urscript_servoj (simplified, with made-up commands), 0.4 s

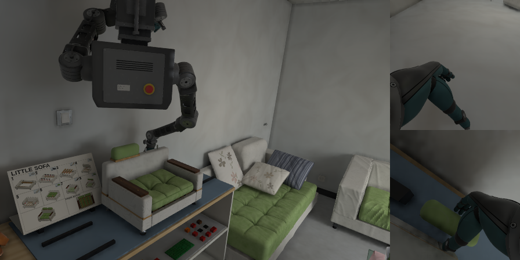R joints 33 23 -67 61 45 -52 5, 468 -163 154, -38 -24 -89, 75 49 -45, 78, tips 15 0 125, 21 93 126, 4 93 126, -13 94 122. L joints 133 -8 -84 68 57 -89 20, 529 -138 1040, 67 51 -54, -71 65 -27, 96, tips 15 12 123, 21 -106 124, 4 -106 125, -13 -107 122. Torso joints 714. Base. Camera -1193 95 864, 92 -32 -25, -30 -95 9
right: servoj([0.5755, 0.4014, -1.1652, 1.0570, 0.7788, -0.9153, 0.0838])
right: rq_move(47)
right: set_thumb([0.015, 0.000, 0.125])
right: set_index([0.021, 0.093, 0.126])
right: set_middle([0.004, 0.093, 0.126])
right: set_ring([-0.013, 0.094, 0.122])
left: servoj([2.3249, -0.1446, -1.4624, 1.1865, 1.0001, -1.5509, 0.3443])
left: rq_move(0)
left: set_thumb([0.015, 0.012, 0.123])
left: set_index([0.021, -0.106, 0.124])
left: set_middle([0.004, -0.106, 0.125])
left: set_ring([-0.013, -0.107, 0.122])
set_torso([0.714])
set_base([0.000, 0.000, 0.0000])

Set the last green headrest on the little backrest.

right: servoj([0.5701, 0.3143, -1.1633, 0.8730, 0.7946, -0.8218, 0.0072])
right: rq_move(48)
right: set_ring([-0.012, 0.094, 0.122])
left: servoj([2.3251, -0.1447, -1.4619, 1.1855, 1.0002, -1.5504, 0.3435])
